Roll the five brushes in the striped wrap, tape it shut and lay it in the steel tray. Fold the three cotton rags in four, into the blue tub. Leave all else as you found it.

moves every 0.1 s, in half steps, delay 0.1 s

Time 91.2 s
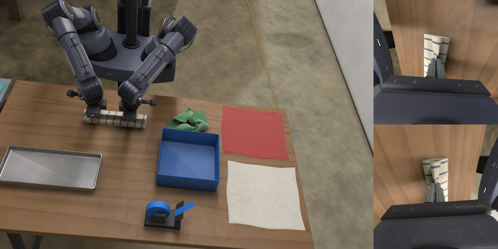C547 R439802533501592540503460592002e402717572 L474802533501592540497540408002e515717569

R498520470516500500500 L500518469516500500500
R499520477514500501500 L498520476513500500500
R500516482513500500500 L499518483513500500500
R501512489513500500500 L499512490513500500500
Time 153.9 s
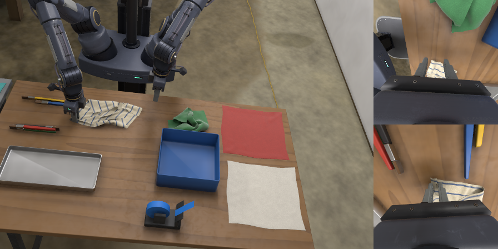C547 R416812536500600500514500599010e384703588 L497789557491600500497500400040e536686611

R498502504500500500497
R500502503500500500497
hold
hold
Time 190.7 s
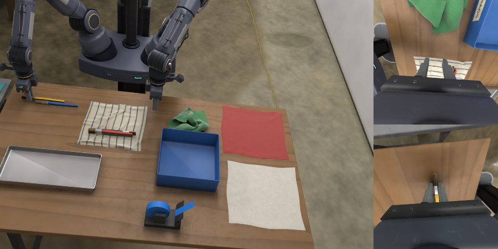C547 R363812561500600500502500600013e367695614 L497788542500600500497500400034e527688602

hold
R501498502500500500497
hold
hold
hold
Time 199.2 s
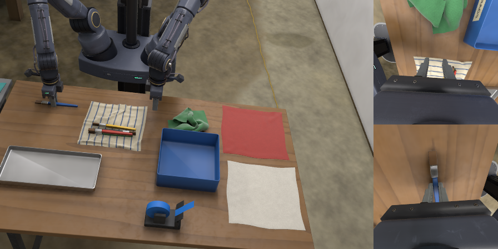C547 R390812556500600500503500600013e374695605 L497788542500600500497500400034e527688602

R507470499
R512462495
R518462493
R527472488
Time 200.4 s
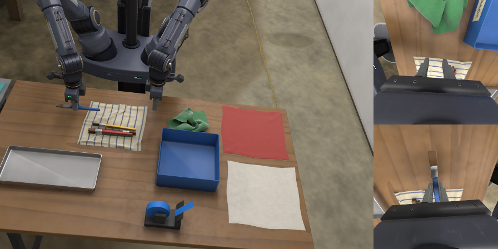C547 R421801540500600501503499600013e389698592 L497788542500600500497500400034e527688602

R591494459
R582496464
R575500468
R566504473
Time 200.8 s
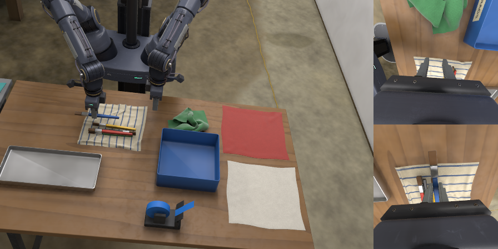C547 R441801531499600500503500600013e401703583 L497788542500600500497500400034e527688602

R558510479499502498500
R547514484
R533518490
R519520494
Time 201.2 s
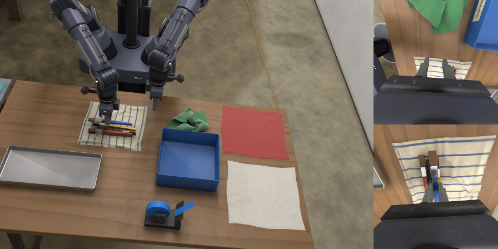C547 R452803526500600500504500600013e408708578 L497788542500600500497500400034e527688602

R504518499
R498514501
R498512501500500500515
R498506501500500500509
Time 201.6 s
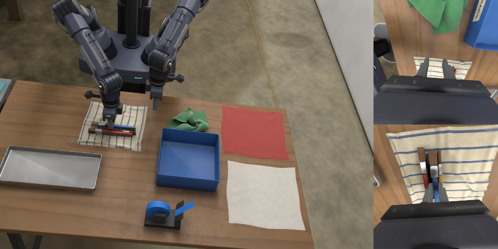C547 R454807526500600500504500600013e409710577 L497788542500600500497500400034e527688602

hold
hold
hold
hold
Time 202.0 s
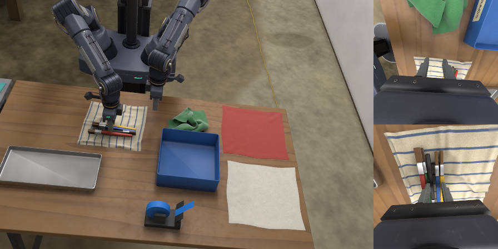C547 R454808526500600500504500600022e409710577 L497788542500600500497500400034e527688602

hold
hold
R498482501500500500504 L494500487
R496466501500500500508 L487502472
R494460500 L482504460e476516465
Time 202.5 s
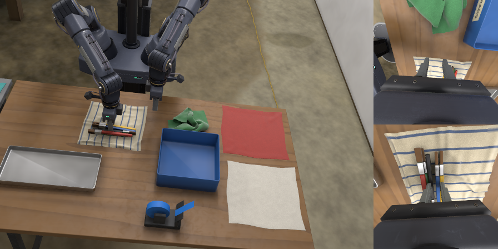C547 R454805525500600500504500600022e408708578 L496788540500600500497500400034e526689599

R492462499500500500509 L477506451
R484478493 L468514443
R473496481 L459522440
R462508467 L452530438
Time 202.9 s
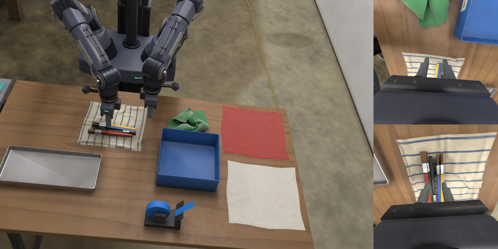C547 R451800524500600500504500600031e406707579 L490791528500600500497500400034e519695588

R454510458500500500503 L446538436
R450510453 L444540437
R453510454 L448538445
R463508466 L459530458
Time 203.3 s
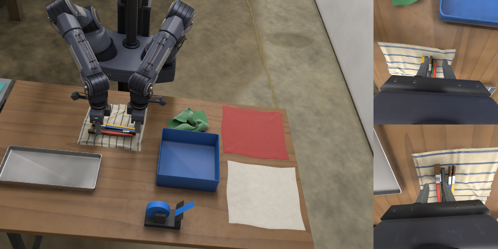C547 R441802514500600500504500600034e403712575 L479799514500600501497501400034e509707576

R475504477500498500500 L472520474
R487500488 L487508488
hold
hold
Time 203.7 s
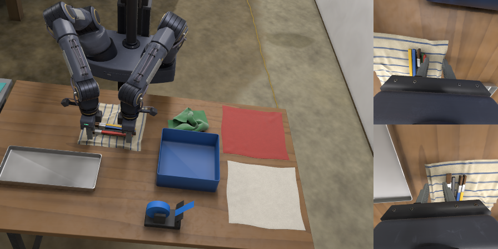C547 R436803509500600500503500600034e402715574 L474803509500600500497500400034e506711573

hold
R501512502 L500512497
R503526500 L499524493
R502534499 L499534493
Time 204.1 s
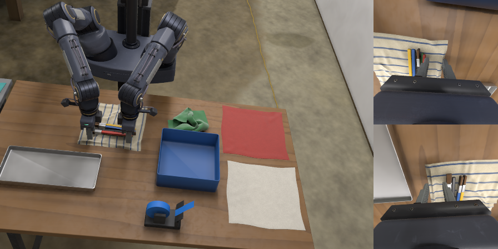C547 R437805510500600500503500600034e402716573 L474805508500600500497500400034e506713571

R500532497 L499534493
R502526499 L500526497
R501518502 L500518500
R500510503 L500510503
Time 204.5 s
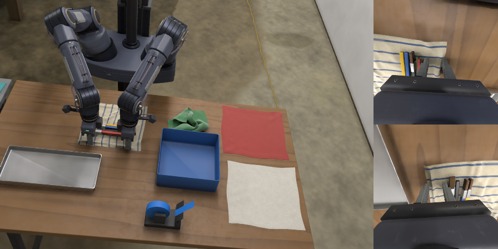C547 R437812509500600500503500600034e403719571 L474812507500600500497500400034e505717569

R500506503 L501506502
R501504502
R501504502500500500493 L500502503500500500493
R501504504 L501502504
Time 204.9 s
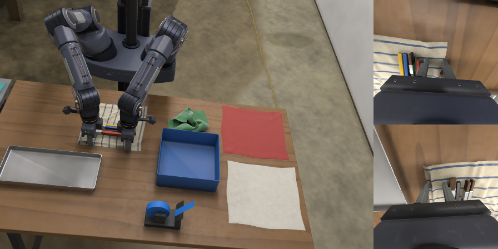C547 R437812509500600500503500600034e403719571 L474812507500600500497500400034e505717569

R500504506 L501502507
R501504510500500500504 L501502510500500500493
R500502513501500502504 L500502513
R502502514501500502504 L502502514500500500493
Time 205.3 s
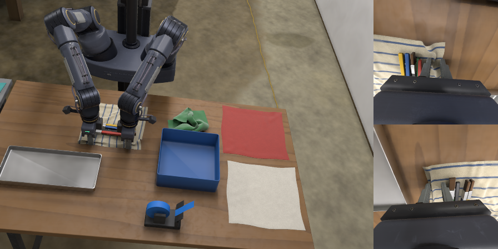C547 R437812510500600499503501600027e402718571 L474812508500600499497499400022e505716570

R502502514 L502502514
R500502513 L502502512502500499494
R499502508500500500493 L499502508
L500502506500500500497
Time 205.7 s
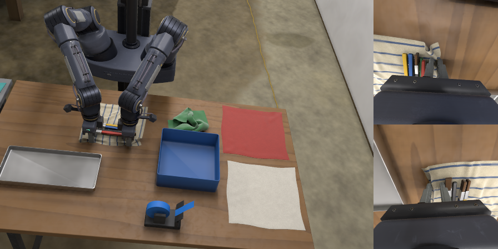C547 R437812512500600500503500600015e402717572 L474812509500600499497499400009e505715570

R501502504500500500495
L501502504501500502497
R500502503502500499497
hold
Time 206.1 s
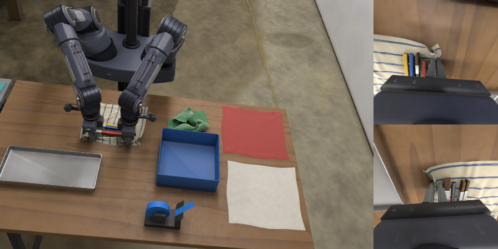C547 R437812512500600500503500600003e402717572 L474812510499600499497499400002e506714570

R500502503500500500497
hold
L501500504500500500504
R500494503497500500504 L500494506497500500500
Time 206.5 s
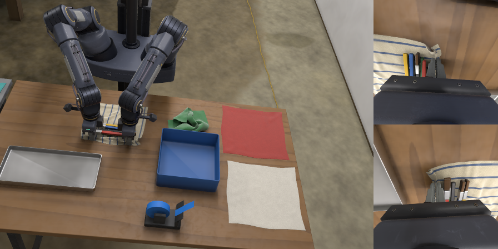C547 R437812512500600500503500600003e402717572 L474812510499600499497499400002e506714571

R500486503493500501500 L501486507494500500500
R500476503490500501500 L501476510492500499500
R500472506490500501500e490480516 L500472513489500499500
R501474510486500502500e490472522 L500472516484500500500
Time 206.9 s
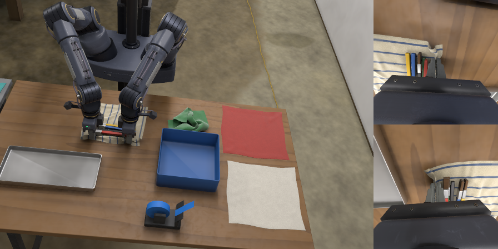C547 R437809512500600494503506600003e401713575 L474809511500600495497495400002e506709574

R500478513480500501500 L500478516480500501500
R500480518477500501500 L500482518477500501500
R501484523474500501500 L503484521476500499500
R501486528474500501500 L502486527474500501500
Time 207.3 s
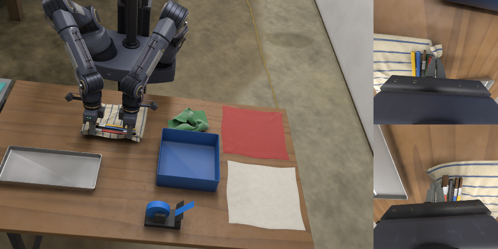C547 R437805515499598480503520598003e400704583 L474805515499598480497480402002e507700583

R500490531476500502500 L502490530474500501500
R501492528476500502500 L502494527476500499500
R501494523477500501500 L501494523477500501500
R502496514486500499500 L499496514484500500500
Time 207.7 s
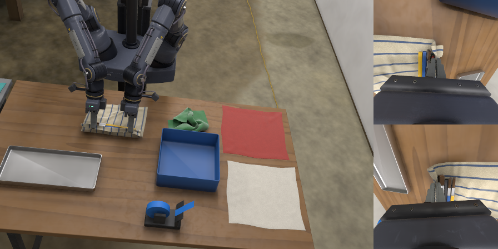C547 R437803522498592460503540591003e405695591 L474803521498592460497460408002e502693592

hold
L501500502
hold
hold
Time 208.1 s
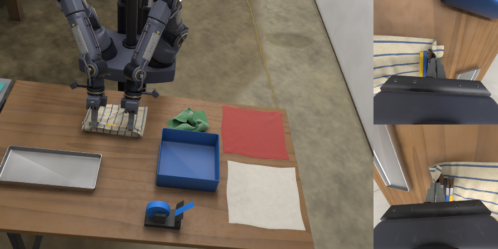C547 R437803522499591458503542591003e405695592 L474803521499591458497458409002e500692593

hold
R500500506490500501500 L500500506492500499500
R499500511483500501500 L500502513484500500500
R501498517480500501500 L501502520482500500500
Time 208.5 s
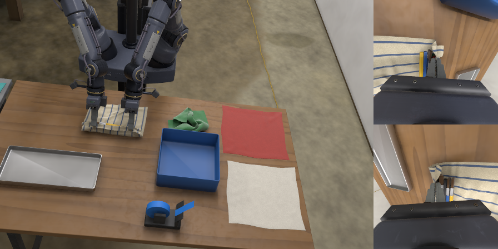C547 R437803523498589454503546589003e409693594 L474803522499589454497454411002e495691596

R501500523480500501500 L501502523482500500500
R501504526483500501500e565488526 L499504524484500500500
R501506526487500500500e544494518 L501506526487500500500
R498508523490502501500e514500504 L501506520488500502500
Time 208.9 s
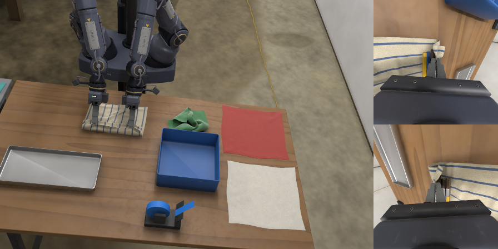C547 R437804527498582443502557582003e422690600 L474804527498583444497444417002e477692606

R501506517490500501500e493502495 L502504514488500502500
L501500507492500499500
hold
hold
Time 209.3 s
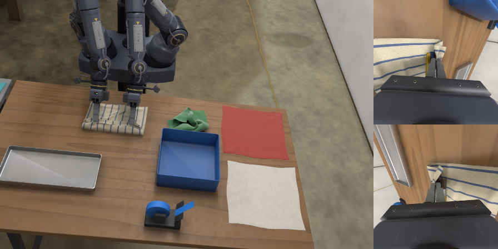C547 R437805530498579439502561579003e421690599 L474805529498579438497438421002e466696611

hold
hold
R500498503499500498515 L500498503500500500516
hold
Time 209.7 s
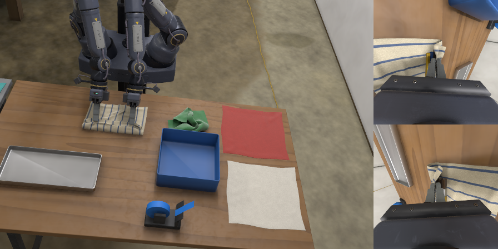C547 R437805530498579439502561579003e420690599 L474805529498579438497438421002e466696611

hold
hold
hold
hold
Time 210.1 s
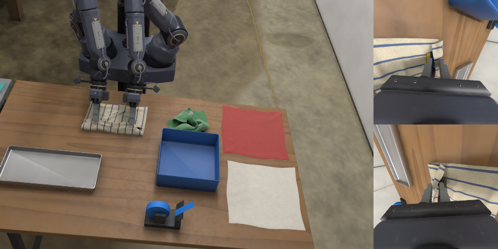C547 R437805530498579438503562579018e420690599 L474805529498579438497438421018e466696611

R500502506506500500500 L501502504506500500500
R499506514513500502500 L500506513513500500500
R503504519516500500500e537496519 L503506519516500500500
R504504523517500499503e513496512 L502504524518500500500
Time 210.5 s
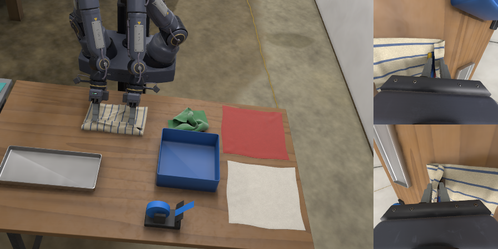C547 R437806532498582443502557582018e425689602 L474806531498582443497443418018e476692607

R501504523517500499504e476498497 L501504526518500500504
R502504524518500500500 L501502523517500499500
R499502524518500500503 L501502523517500499506
R499502524520500499500 L501500523518500500500
